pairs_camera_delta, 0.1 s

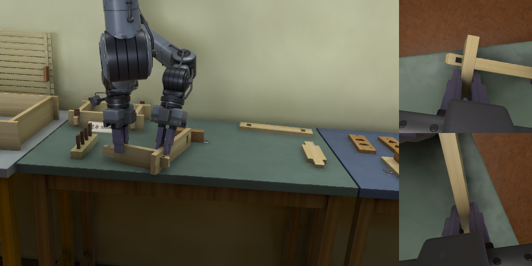R -228 42 1215, 1 96 29, -33 28 -90, 15. L -105 48 1204, -19 98 -4, -94 -16 30, 15. Base. Camera 484, 6 -95 -31

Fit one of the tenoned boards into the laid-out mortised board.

R: position x=+1 y=+1 z=+0 rotation rx=-0.1 ry=+0.1 rz=-0.2 grip=-14 | L: position x=-1 y=+0 z=+0 rotation rx=+0.2 ry=+0.2 rz=+0.3 grip=-15 | base forward=+0 left=+0 turn_left=+0.0
